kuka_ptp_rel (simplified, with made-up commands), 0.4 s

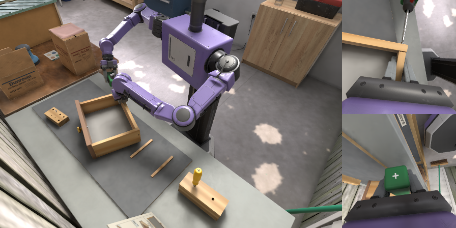R joints 101 106 58 121 93 58 83, 386 -351 814, 28 53 -80, -96 18 -22, 46. L joints 65 12 102 92 51 89 -52, 425 -127 836, -9 -42 -90, -98 19 1, 19. Torso joints 698. Base. Camera 734 663 1624, -44 -52 -74, -79 61 4

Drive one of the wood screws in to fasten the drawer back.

R: PTP_REL {A1 0.08, A2 -0.26, A3 -0.06, A4 -0.10, A5 0.06, A6 -0.11, A7 0.17}
R: GRIP(35.9)
L: PTP_REL {A1 0.11, A2 -0.07, A3 -0.07, A4 -0.10, A5 -0.02, A6 0.08, A7 -0.06}
L: GRIP(0.0)
